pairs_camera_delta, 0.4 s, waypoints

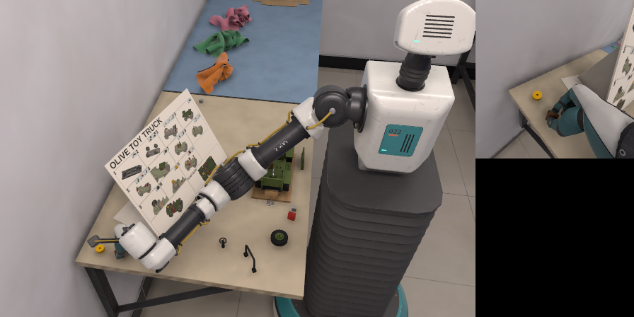R -352 277 1251, -29 74 61, -26 -67 69, 0, tips 15 36 124, 17 54 126, 6 44 73, -10 40 65, -21 39 58. Base. Camera 1877, -1 -72 -70

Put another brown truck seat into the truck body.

position x=+8 y=-22 z=-18 thumb thumb_x=+1 thumb_y=+10 thumb_z=-3 index index_x=+2 index_y=-12 index_z=-4 middle middle_x=+0 middle_y=+0 middle_z=-4 ring ring_x=+0 ring_y=+0 ring_z=-4 little little_x=+1 little_y=+0 little_z=-3 | base forward=+0 left=+0 turn_left=+0.0
